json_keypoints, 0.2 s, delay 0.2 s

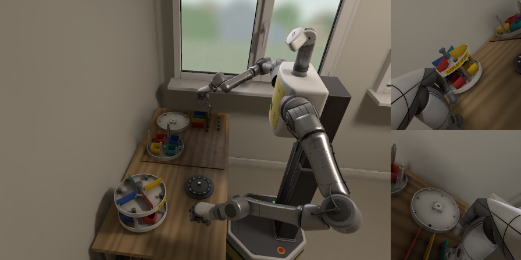R 524 -451 182, 2 0 -100, 98 -20 1, 15, tips 15 29 134, 16 74 135, 7 46 80, -11 43 71. L 440 476 151, 20 -5 -98, -94 27 -21, 12, tips 16 -31 122, 18 -72 124, 7 -47 80, -11 -43 71. Base. Camera 394 1145 1129, 9 -80 -59, -99 -12 2
{"right": {"points": [521.7, -451.5, 302.0, 506.2, -447.8, 181.8, 540.8, -454.7, 182.3], "thumb": [14.9, 28.5, 134.1], "index": [16.0, 73.5, 135.4], "middle": [6.6, 46.4, 79.8], "ring": [-11.1, 43.4, 71.4]}, "left": {"points": [415.5, 482.0, 268.1, 424.7, 480.0, 147.4, 455.2, 471.3, 154.2], "thumb": [16.5, -30.9, 121.8], "index": [17.8, -71.8, 123.8], "middle": [6.6, -47.1, 80.0], "ring": [-10.7, -43.4, 71.2]}, "base": [0.0, 0.0, 0.000]}

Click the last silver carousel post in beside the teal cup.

{"right": {"points": [472.7, -506.4, 290.7, 455.8, -502.1, 170.6, 489.9, -510.7, 170.7], "thumb": [14.8, 28.0, 134.1], "index": [15.8, 73.7, 135.2], "middle": [6.2, 46.7, 79.4], "ring": [-11.1, 43.4, 71.5]}, "left": {"points": [415.6, 482.1, 267.8, 425.0, 480.1, 147.1, 454.9, 471.6, 153.8], "thumb": [16.2, -30.1, 121.8], "index": [17.8, -71.5, 123.7], "middle": [6.4, -47.7, 79.6], "ring": [-10.7, -43.2, 71.0]}, "base": [0.1, 0.0, 0.000]}
